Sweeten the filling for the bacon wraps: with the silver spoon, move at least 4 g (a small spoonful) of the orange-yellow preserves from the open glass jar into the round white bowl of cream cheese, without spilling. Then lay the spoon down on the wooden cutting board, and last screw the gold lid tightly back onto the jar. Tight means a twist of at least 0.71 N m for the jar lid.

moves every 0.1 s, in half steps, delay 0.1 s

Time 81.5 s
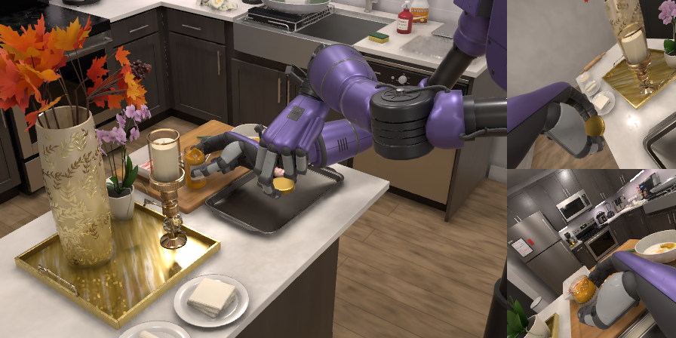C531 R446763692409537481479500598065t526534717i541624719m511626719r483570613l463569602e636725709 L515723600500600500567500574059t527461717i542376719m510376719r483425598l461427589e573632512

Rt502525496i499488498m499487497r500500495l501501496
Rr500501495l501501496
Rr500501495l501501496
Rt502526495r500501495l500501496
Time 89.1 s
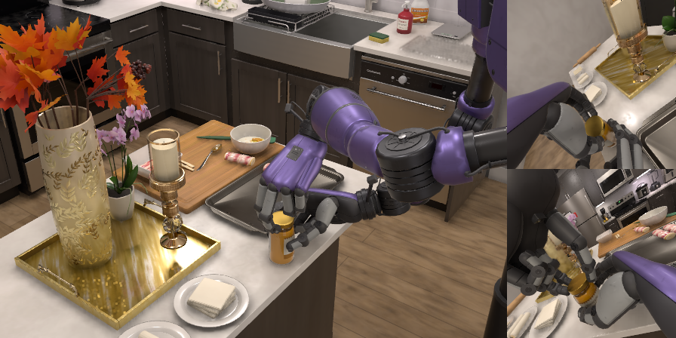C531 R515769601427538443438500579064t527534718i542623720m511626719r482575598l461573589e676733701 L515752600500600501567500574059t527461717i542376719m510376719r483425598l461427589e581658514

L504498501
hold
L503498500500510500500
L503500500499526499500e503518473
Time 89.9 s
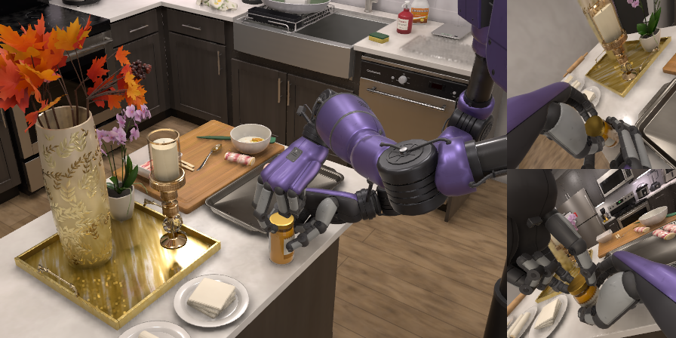C531 R515769601427538443438500579064t526534718i542623720m511626719r482575598l461573589e676733701 L515752600500600499585500553058t527461717i542376719m510376719r483425598l461427589e580662502

L504500501503538500500e503516446
R503498500 L504500498503536500500e509526446
L504500498503534500500
L506498500503536500500
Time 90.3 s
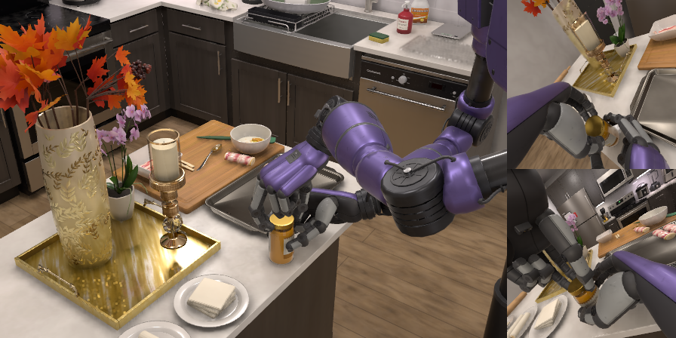C531 R515769601427538443438500579064t526534718i542623719m511626719r482575598l461573589e676732701 L515753600501600499595500530058t528461717i542376719m510376719r483425598l461427589e581664494

L504498501503536500500
L503498500503534500500
L501498499503536500500
L501498499504536498500t500477496
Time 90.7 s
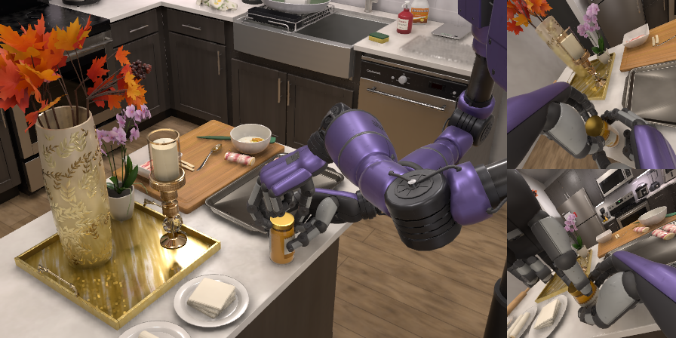C531 R516769601427539443438500579064t526534718i542623719m511626719r482575598l461573589e676732701 L515753600499600499600501500058t528461717i542377719m510377718r483425598l461427589e580663481

L501498499503536497500
L504498498501536499500e498484460
L503498500503536500500
L503498500503534500500
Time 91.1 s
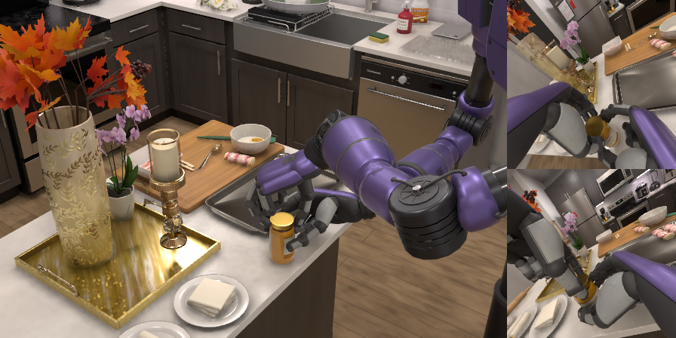C531 R516769601427539443438500579064t526534718i542623719m511626719r482575598l461573589e676732701 L515753600500600499596500472058t528462718i542377719m510377718r483425598l461427589e579659472

L503498500504534498500
L503498500503536497500e497480473
L504500498501536499500
L504500498501534499500
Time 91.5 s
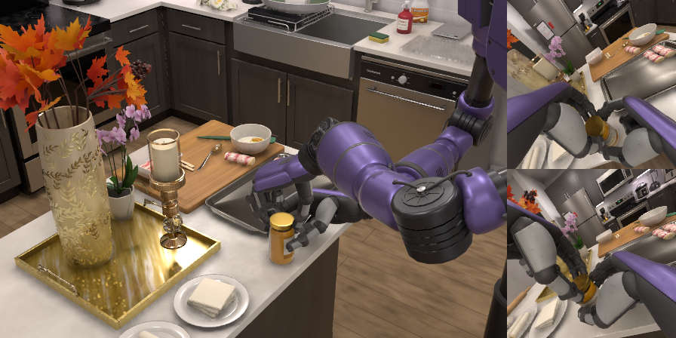C531 R515769601427538443438500579064t526534718i542623719m511626719r482575598l461573589e676732701 L515753600500600499585499447058t527462718i542377719m510377718r483425598l461427589e579654466

L504498498501534499500t500476495e495478488
L503500500503536497500
L503500500503536497500
L504498498501534499500e492476503
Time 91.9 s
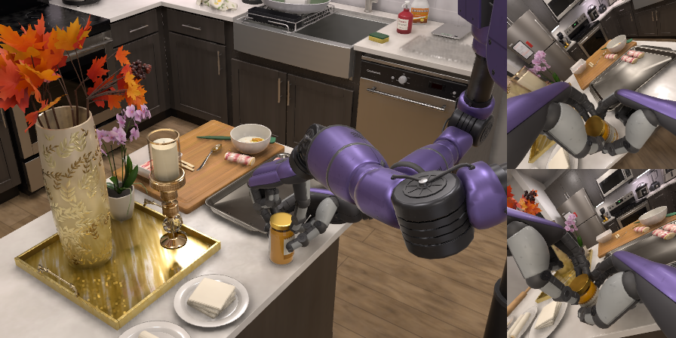C531 R515768601427538443438500579064t526534718i542623719m511625719r482575598l461573589e676732700 L515753600500600499570499428058t527462718i542377719m510377718r483425598l461427589e578650463

L504500498501534499500
L504500498501534499500
L501500499501534499500
L501500499501534499500
